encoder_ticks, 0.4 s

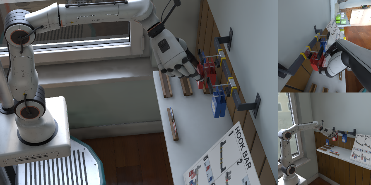R joints 1 -1 93 -68 70 105, 678 -158 1022, 66 -7 -75, -10 -100 1, 30, tips 22 32 177, 22 102 178, 9 64 89, -14 60 79, -31 59 72. Torso joints 240. Base. Camera 275 -1226 2085, 12 68 -72, 98 -19 -1
2057,2040,3111,1273,2850,3238,30,22,32,177,22,102,178,9,64,89,-14,60,79,-31,59,72,240,0,0,2048

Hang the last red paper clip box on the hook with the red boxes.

2060,2059,3095,1278,2842,3243,15,23,50,173,24,84,175,9,64,89,-14,60,79,-31,59,72,240,0,0,2048
